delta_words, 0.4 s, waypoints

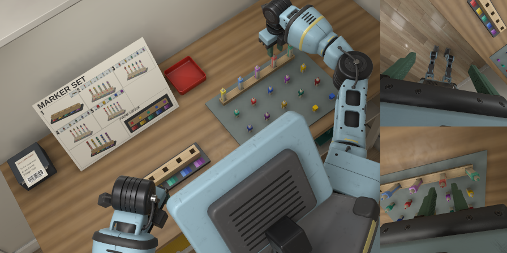R 122 1359 989, -1 100 0, 82 1 57, 32. L -221 1058 301, 0 100 0, 44 0 90, 110. Base. Camera 1481, -11 88 46, 99 13 0

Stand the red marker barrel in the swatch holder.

R left 2 down 14 cw 1 tipleft 1 L right 1 tipaway 0 B500500500
